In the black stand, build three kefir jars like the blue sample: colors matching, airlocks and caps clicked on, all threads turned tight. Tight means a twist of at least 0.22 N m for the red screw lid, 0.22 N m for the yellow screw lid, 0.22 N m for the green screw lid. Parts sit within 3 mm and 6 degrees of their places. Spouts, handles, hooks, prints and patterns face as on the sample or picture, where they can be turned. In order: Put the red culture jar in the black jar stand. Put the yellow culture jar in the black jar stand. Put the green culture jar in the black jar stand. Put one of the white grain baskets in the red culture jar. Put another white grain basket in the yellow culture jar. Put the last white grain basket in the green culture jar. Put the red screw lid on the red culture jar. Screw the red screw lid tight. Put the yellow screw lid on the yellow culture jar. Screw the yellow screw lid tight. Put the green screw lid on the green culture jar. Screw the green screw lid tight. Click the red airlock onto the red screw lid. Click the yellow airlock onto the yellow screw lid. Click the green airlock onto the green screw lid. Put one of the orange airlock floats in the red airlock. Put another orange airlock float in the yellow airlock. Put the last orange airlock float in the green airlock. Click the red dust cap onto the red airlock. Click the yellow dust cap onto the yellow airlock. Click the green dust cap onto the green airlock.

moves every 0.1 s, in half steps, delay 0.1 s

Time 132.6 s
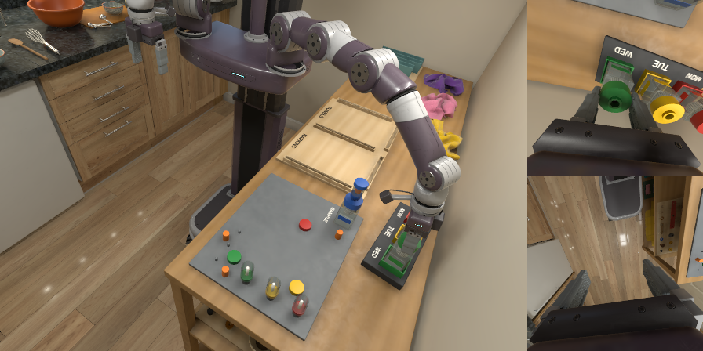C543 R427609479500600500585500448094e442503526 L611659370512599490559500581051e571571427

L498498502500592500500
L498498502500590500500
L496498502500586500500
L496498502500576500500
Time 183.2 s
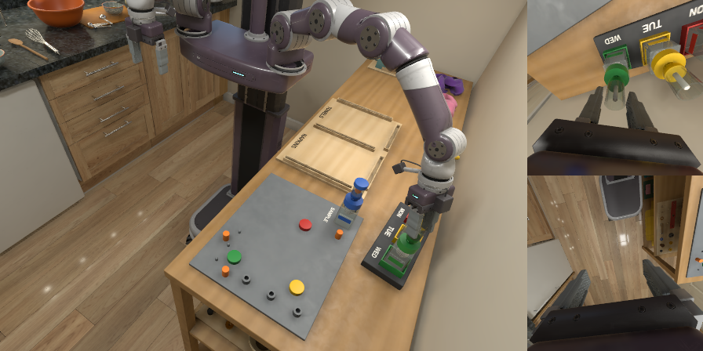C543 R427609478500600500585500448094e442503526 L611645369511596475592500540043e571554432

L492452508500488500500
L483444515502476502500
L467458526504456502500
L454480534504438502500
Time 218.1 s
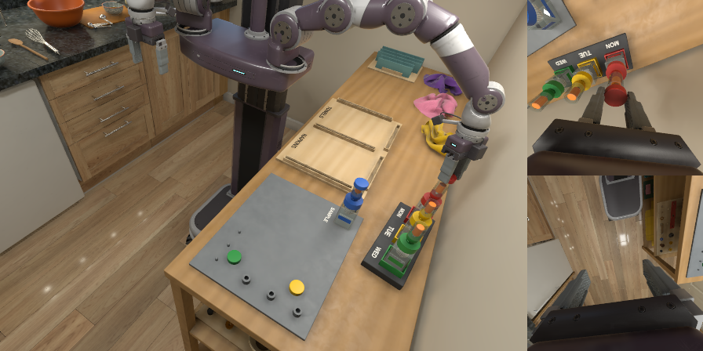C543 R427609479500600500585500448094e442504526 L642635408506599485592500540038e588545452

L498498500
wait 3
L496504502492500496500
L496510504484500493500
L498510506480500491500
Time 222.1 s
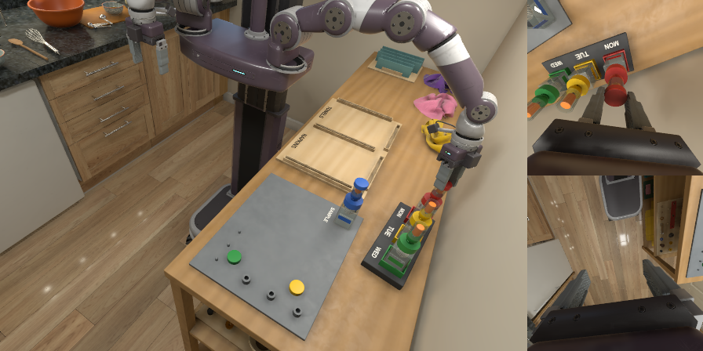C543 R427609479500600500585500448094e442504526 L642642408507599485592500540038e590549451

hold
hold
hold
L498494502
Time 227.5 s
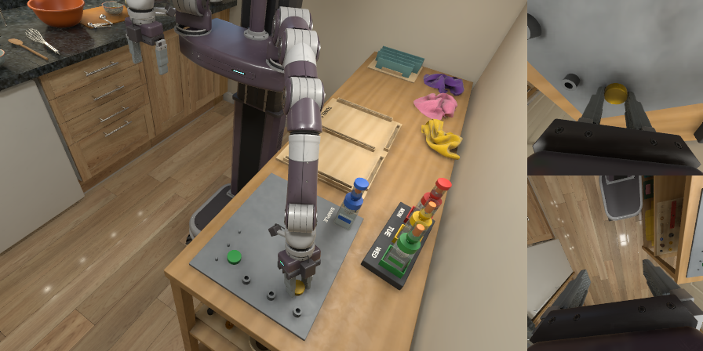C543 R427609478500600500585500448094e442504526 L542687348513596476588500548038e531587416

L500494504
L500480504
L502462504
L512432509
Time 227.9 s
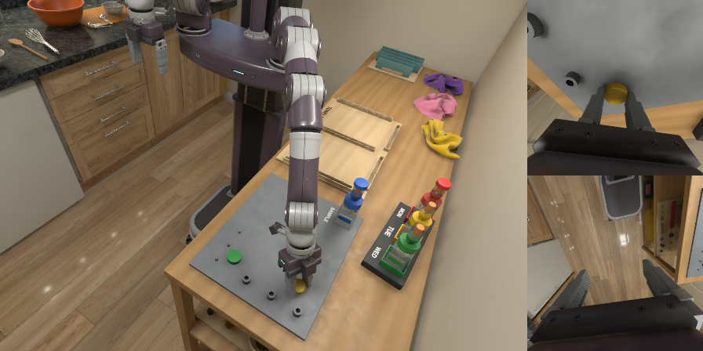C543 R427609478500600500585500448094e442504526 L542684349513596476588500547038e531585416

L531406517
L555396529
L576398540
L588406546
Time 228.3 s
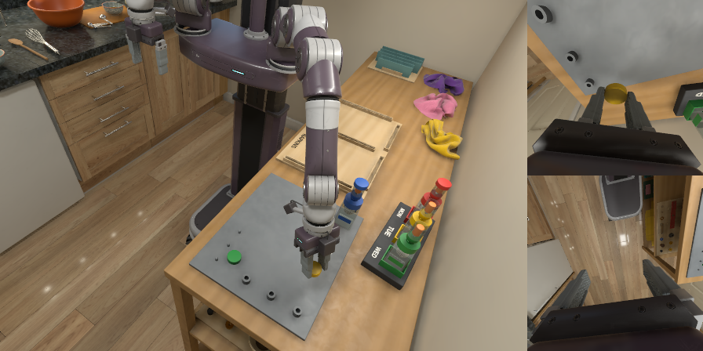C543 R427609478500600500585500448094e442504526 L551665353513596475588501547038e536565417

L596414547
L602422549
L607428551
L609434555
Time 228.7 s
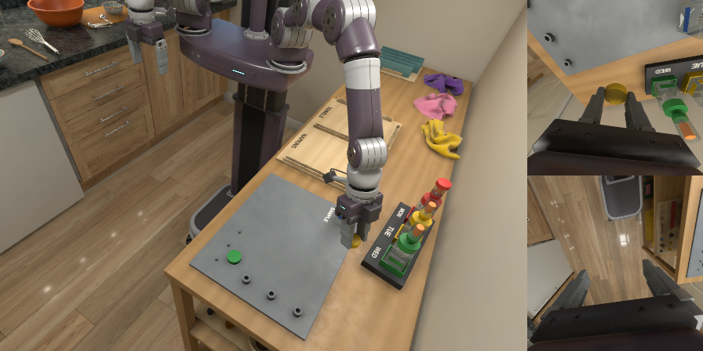C543 R427609478500600500585500448094e442504526 L572647363513596475588501547038e548546425

L611436557
L613442557
L615448557
L619456556
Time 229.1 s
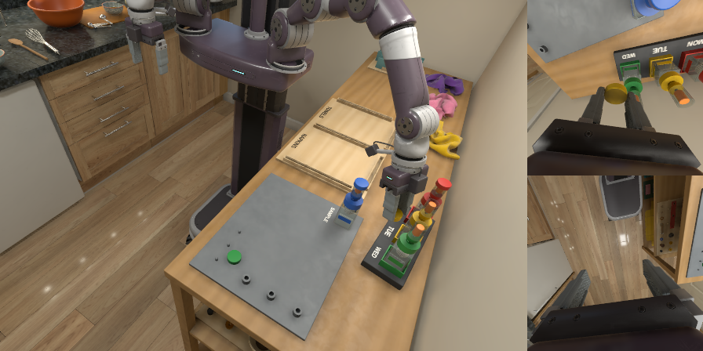C543 R427609479500600500585500448094e442504526 L596634375513596476588501548038e560536434

L619466556
L609486553
L592504548500500498500
L560518531
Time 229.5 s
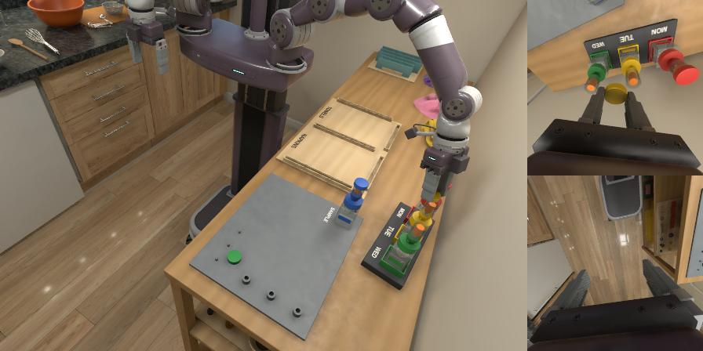C543 R427609479500600500585500448094e442504526 L621629386512596476588501547038e573536443

L525524515
L506518506
L498510502
hold
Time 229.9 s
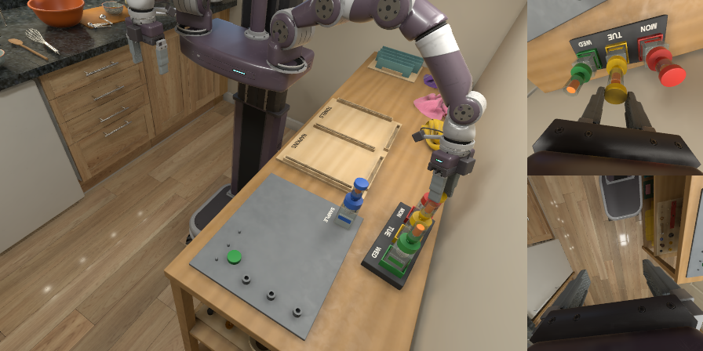C543 R427609479500600500585500448094e442504526 L627634389513596476588500547038e578541444

hold
L500498502
hold
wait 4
L498498500
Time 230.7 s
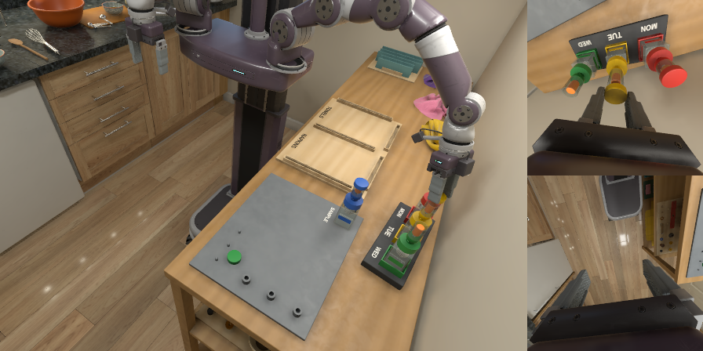C543 R427609479500600500585500448094e442504526 L627634389513596476588500547038e578541444

hold
hold
hold
L496502502490500496500
L496508504482500491500
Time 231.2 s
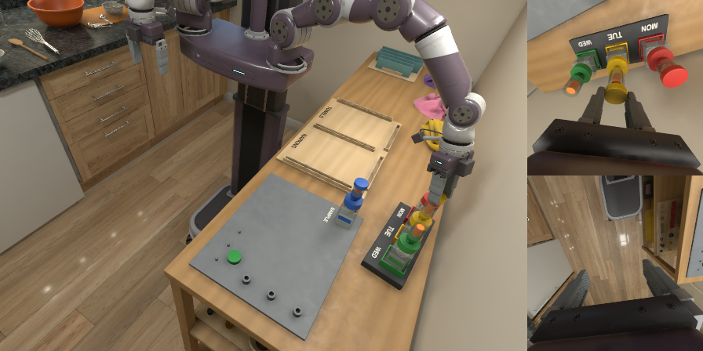C543 R427609479500600500585500448094e442504526 L627634388513596476588500547038e578541444

L496510506479500489500
L496508506482500491500
L498508506490500494500
L500508504496500496500
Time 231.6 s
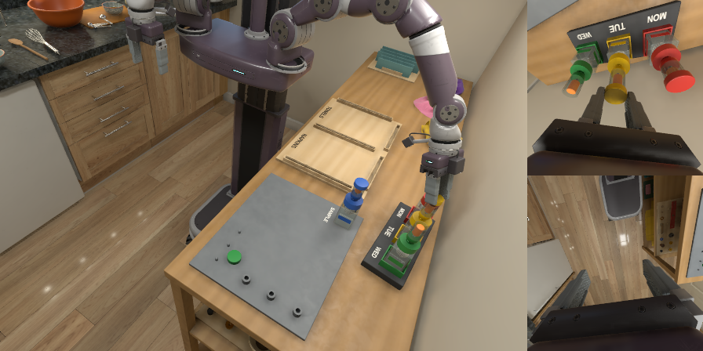C543 R427609479500600500585500448094e442504526 L626637389520591463588500547038e577539447

L500506500
L500500498
L500498496
L500498496500500502500
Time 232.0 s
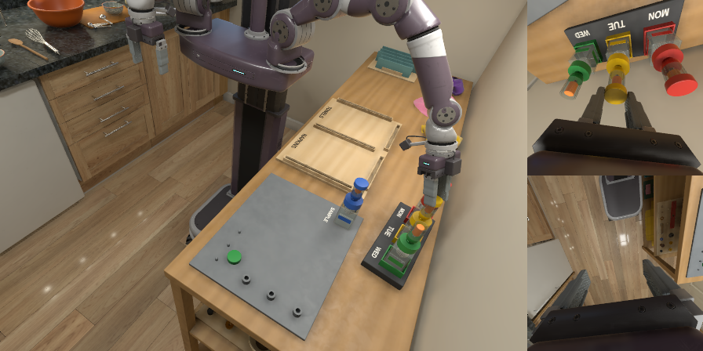C543 R427609478500600500585500448094e442504526 L627638389521590461588500547038e577539447

L500500498504500504500
L500502500512500505500
L498504502518500509500
L498504504523500511500
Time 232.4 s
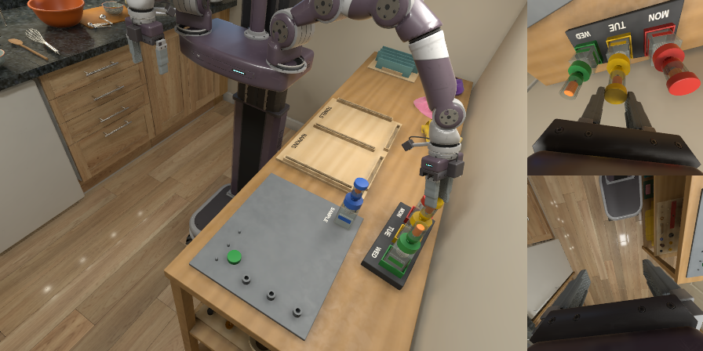C543 R427609479500600500585500448094e442504526 L627639388518592465588500547038e578541445

L498500504516500507500
hold
hold
hold
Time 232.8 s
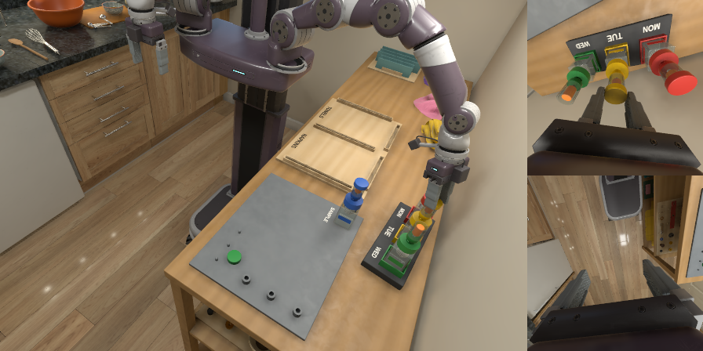C543 R427609478500600500585500448094e442504526 L627640388513596476588500547038e579544443

L500500502
L500506502
L500512500
L498516500
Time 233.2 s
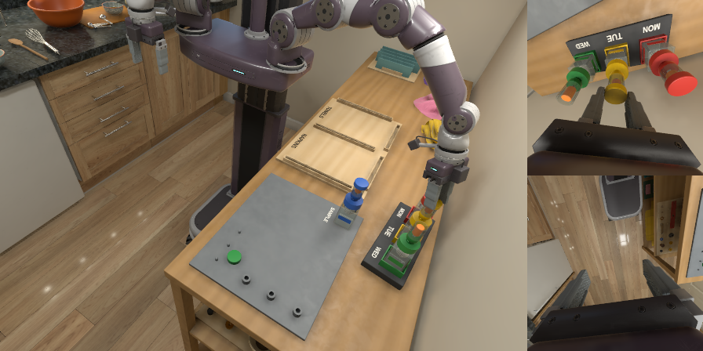C543 R427609479500600500585500448094e442504526 L627640388513596476588500547038e579545442

L498522502
L498530502
L498534502
L498536500
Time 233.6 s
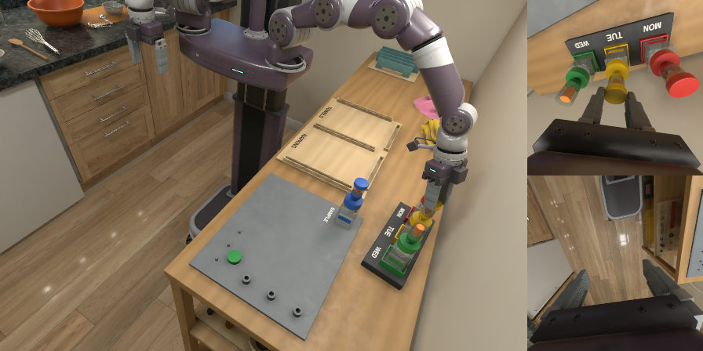C543 R426609479500600500585500448094e442504526 L627641388514596475588499547038e580546442

hold
L498532502
L498522502
L498514502
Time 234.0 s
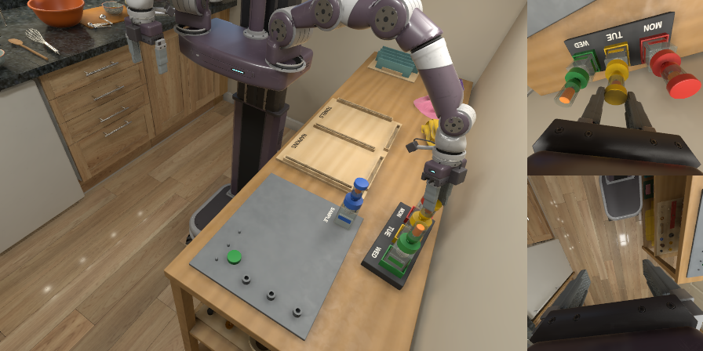C543 R426609479500600500585500448094e442504526 L627641388515596474588499547038e580546442

L498504502
L496496504
L496494504
L496494504500500502500
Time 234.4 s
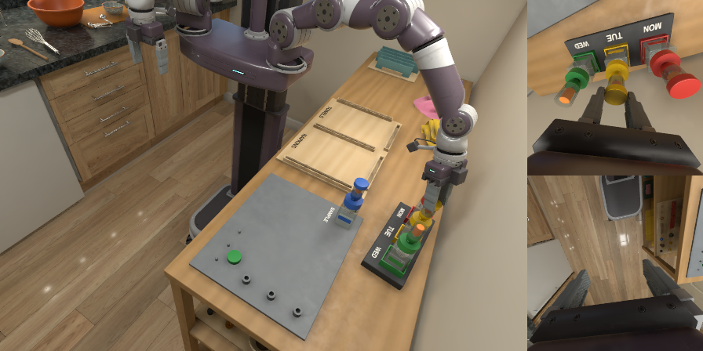C543 R427609478500600500585500448094e442504526 L627641388514596475588499547038e579545442

hold
hold
L498496502
hold
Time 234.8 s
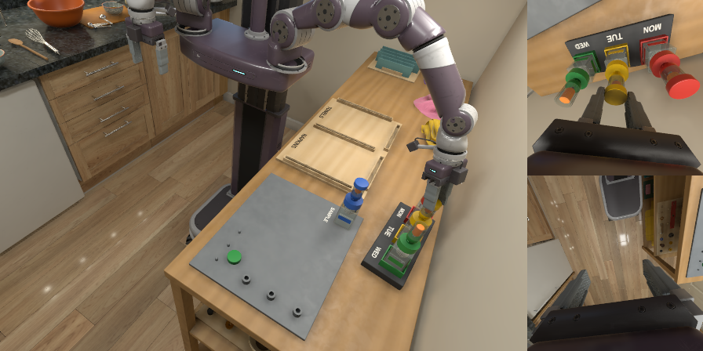C543 R427609479500600500585500448094e442504526 L627641389513596476588500548038e579545443

L498496502500500500517
hold
hold
hold
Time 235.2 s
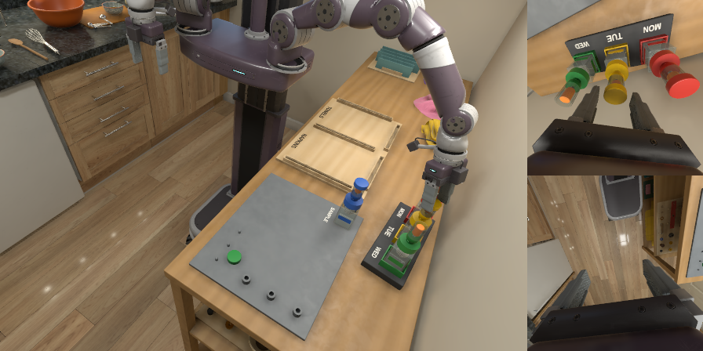C543 R427609479500600500585500448094e442504526 L627641388514596476588500548055e579545442

L498496502
L498482502
L496462502
L488436501
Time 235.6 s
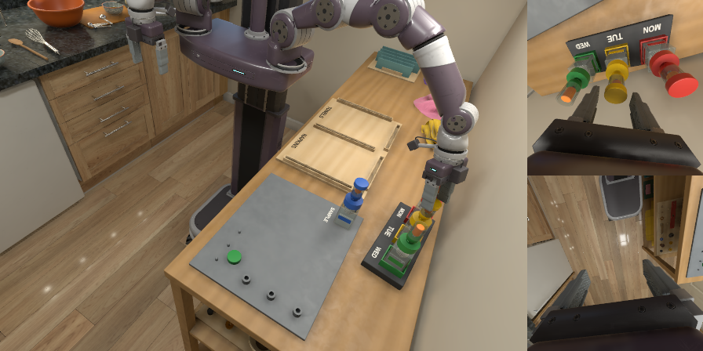C543 R427609478500600500585500448094e442504526 L627639388513596476588500548055e579544443

L472422497500498500500
L436434493500496500500
L403456487500494502500
L383486484500492502500
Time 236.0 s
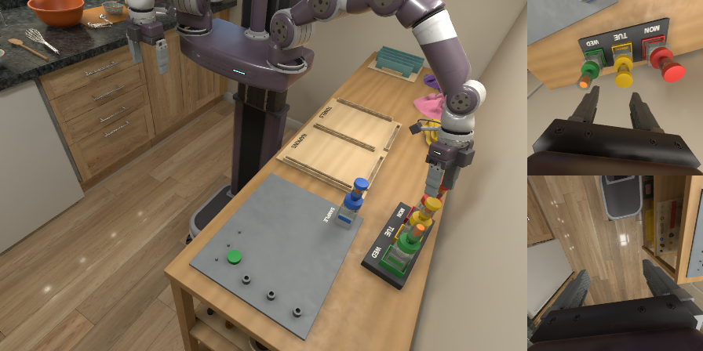C543 R427609479500600500585500448094e442504526 L620626387514596475587500549055e572533445

L373510482502492500500
L371526480502492500500
L373534482500490502500
L377540484500490502500
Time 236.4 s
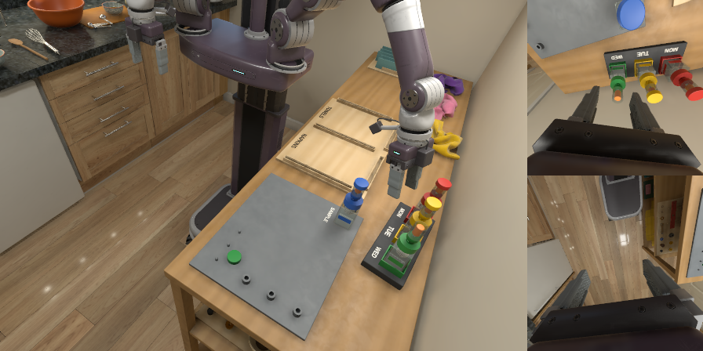C543 R427609479500600500585500448094e442504526 L593626383516596477584499554055e558526442

L377546484500492502500
L379548484498492502500
L379552486498490502500
L381556486500490500500
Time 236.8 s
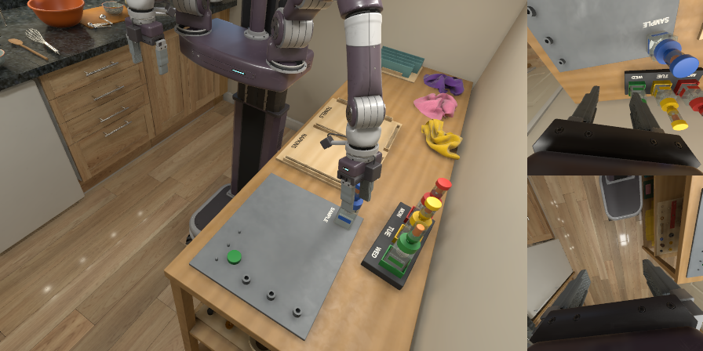C543 R427609478500600500585500448094e442504526 L567636379517596478580500560055e544529436

L383558486500492500500
L383558486498492502500
L385562486498492502500
L387564485500490502500
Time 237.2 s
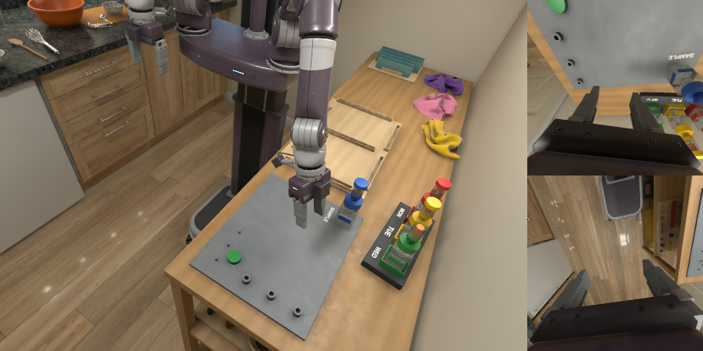C543 R427609478500600500585500448094e442504526 L541649375519596479575499566055e529538429

L389568487500490502500
L391570485498492502500
L395572487498492500500
L407570488498492500500
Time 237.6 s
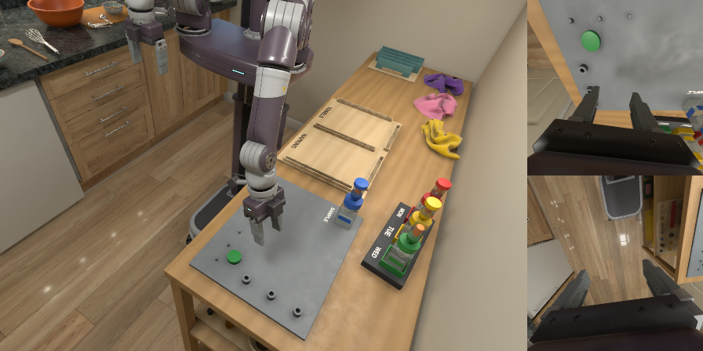C543 R427609478500600500585500448094e442504526 L517664371520596481570499571055e514554424

L426564492498494502500
L454548496
L478532499498498502500
L492518500
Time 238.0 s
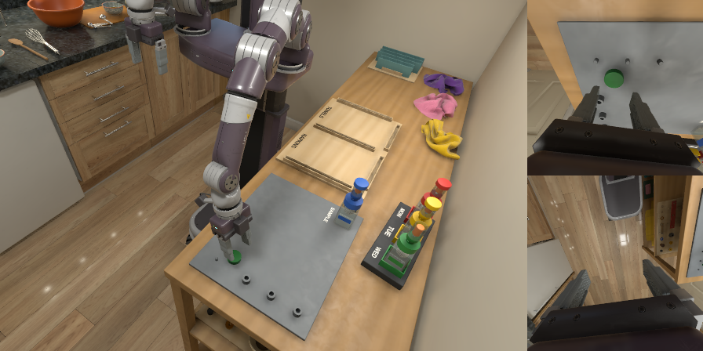C543 R426609478500600500585500448094e442504527 L501678369521596482567499574055e503570423

L498508502
hold
L500500502
hold
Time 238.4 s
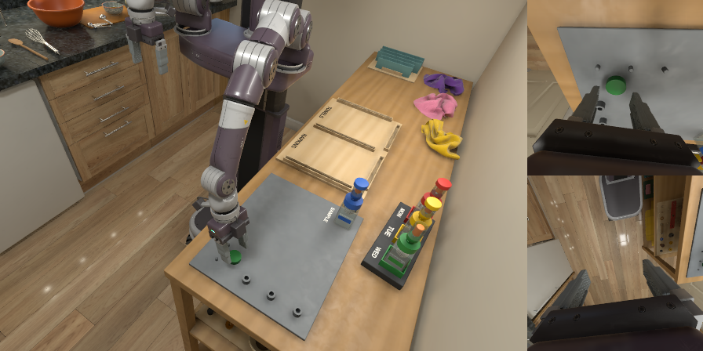C543 R427609479500600500585500448094e442504526 L500681369521596481566500575055e502573423

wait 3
L502498502
L504498502
hold
hold
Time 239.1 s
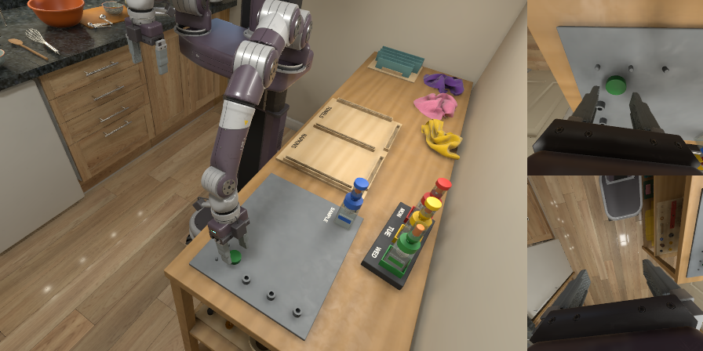C543 R427609479500600500585500448094e442504526 L500681369521596481566500575055e503573423

L500500502
L500516502
L502530502
L502526502
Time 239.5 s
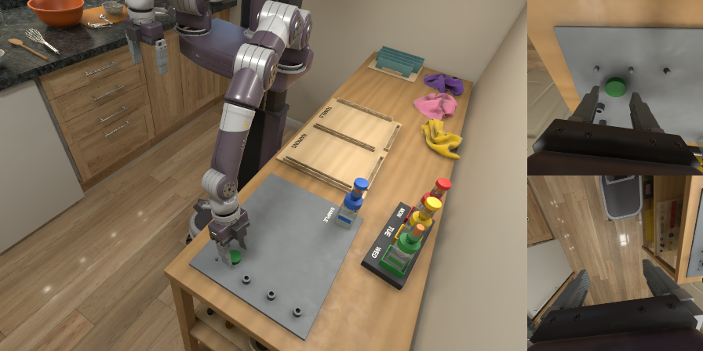C543 R427609479500600500585500448094e442504526 L500684369521596482566500575055e503575422

L500514502
hold
L500498502
hold
hold
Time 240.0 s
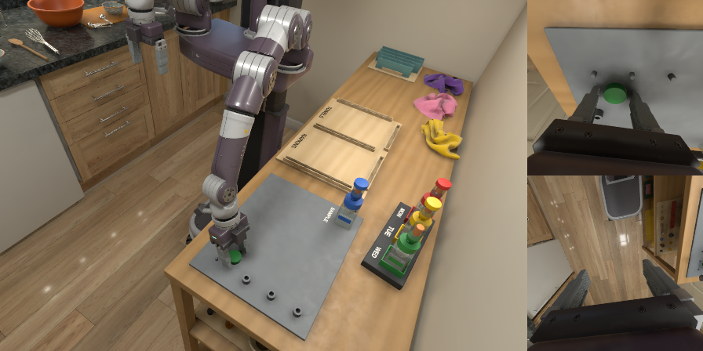C543 R427609479500600500585500448094e442504526 L500687369521596481566500575055e503579422

L500498502500500500469
hold
hold
hold
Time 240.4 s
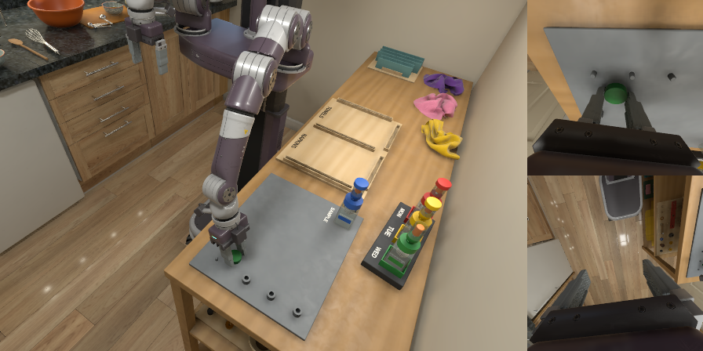C543 R427609478500600500585500448094e442504526 L500687368521596481566500575038e503579422

L500494502
L500482502
L504466502
L520446503
L542428502
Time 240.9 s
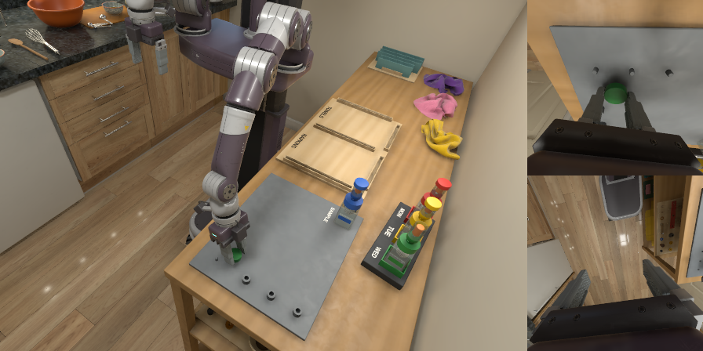C543 R427609478500600500585500448094e442504526 L501683368521596481566500575038e503575422

L572420505
L598420503
L612426503
L616432502
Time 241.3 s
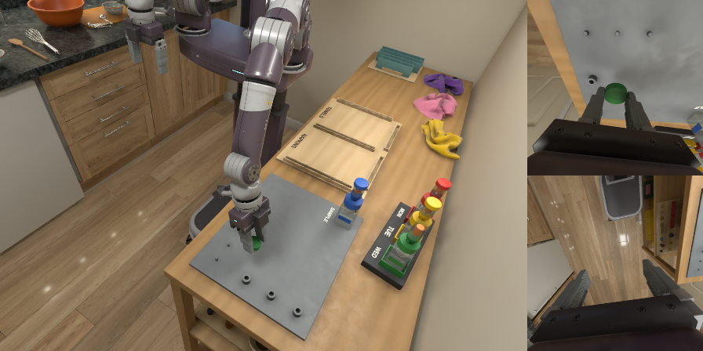C543 R427609479500600500585500448094e442504526 L515667369520596481566501575038e513558423

L620438502
L622440502
L622442504
L622444504
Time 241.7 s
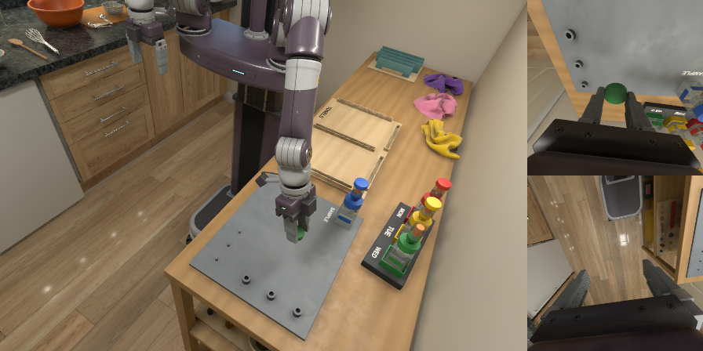C543 R427609478500600500585500448094e442504526 L541653369520596481566501575038e528546425

L624446504
L626448504
L624452504
L626454502
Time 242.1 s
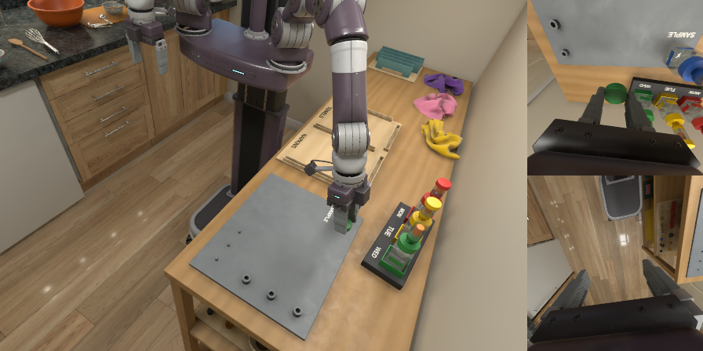C543 R427609478500600500585500448094e442504526 L568642369520596481566501575038e544539429

L626458502
L624464504
L616474504
L602484505
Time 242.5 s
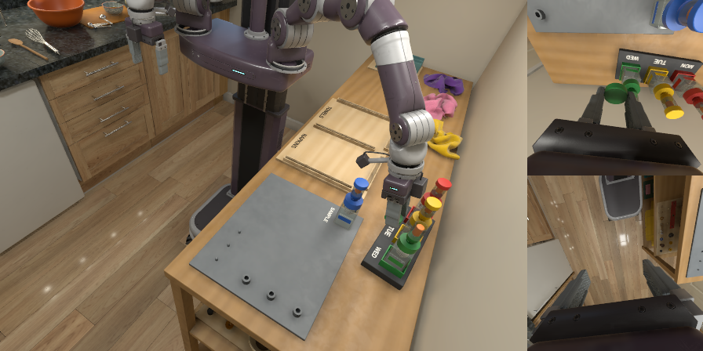C543 R427609478500600500585500448094e442504526 L595633369520596481566501575038e558540432

L570500505
L536510502
L512510501500500498500
L500506502
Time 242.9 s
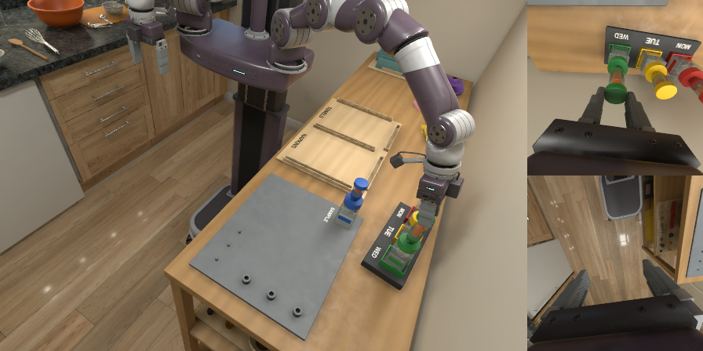C543 R427609478500600500585500448094e442504526 L612633369520596481566500575038e567546432

L498502502
hold
hold
hold
